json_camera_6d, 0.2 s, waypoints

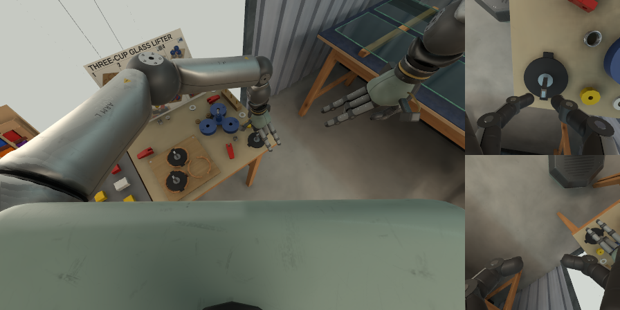R 355 -101 486, 0 43 90, -100 1 0, 45, tips 0 -32 129, 23 101 131, 0 31 130, -23 101 131. L 114 -101 768, 13 43 89, -58 -69 42, 22, tips 0 21 145, 23 -103 129, 0 -19 147, -23 -102 129. Base. Camera 728, 0 -42 -91
{"right": {"position": [0.355, -0.101, 0.486], "rotation": [0.010, 0.905, -0.426, -1.000, 0.009, -0.004], "gripper": 0.045, "thumb": [0.000, -0.032, 0.129], "index": [0.023, 0.101, 0.131], "middle": [0.000, 0.031, 0.130], "ring": [-0.023, 0.101, 0.131]}, "left": {"position": [0.114, -0.101, 0.768], "rotation": [-0.802, 0.575, -0.164, -0.584, -0.693, 0.423], "gripper": 0.022, "thumb": [0.000, 0.021, 0.145], "index": [0.023, -0.103, 0.129], "middle": [0.000, -0.019, 0.147], "ring": [-0.023, -0.102, 0.129]}, "base": [0.000, 0.000, 0.000]}

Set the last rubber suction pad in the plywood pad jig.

{"right": {"position": [0.356, -0.101, 0.486], "rotation": [0.010, 0.905, -0.426, -1.000, 0.009, -0.003], "gripper": 0.045, "thumb": [0.000, -0.032, 0.129], "index": [0.023, 0.104, 0.128], "middle": [0.000, 0.031, 0.131], "ring": [-0.023, 0.104, 0.128]}, "left": {"position": [0.114, -0.091, 0.789], "rotation": [-0.822, 0.550, -0.148, -0.555, -0.715, 0.425], "gripper": 0.022, "thumb": [0.000, 0.021, 0.145], "index": [0.023, -0.103, 0.129], "middle": [0.000, -0.019, 0.147], "ring": [-0.023, -0.103, 0.130]}, "base": [0.000, 0.000, 0.000]}
